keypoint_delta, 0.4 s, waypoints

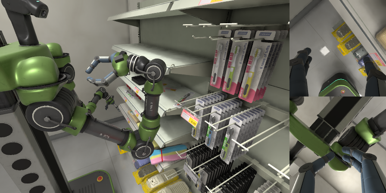R -197 156 486, -94 29 -20, 35 71 -61, 18, tips 0 -16 143, 12 19 145, -12 19 145. L -350 784 1260, 7 97 22, 95 0 -31, 126, tips 0 75 145, 12 -74 147, -12 -74 147. Camera 1418, -1 45 89, 100 1 0

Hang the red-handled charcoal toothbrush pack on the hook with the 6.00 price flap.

R500572544516384452502403445t500494503i500502502m500502502 L500500499500500501500500501
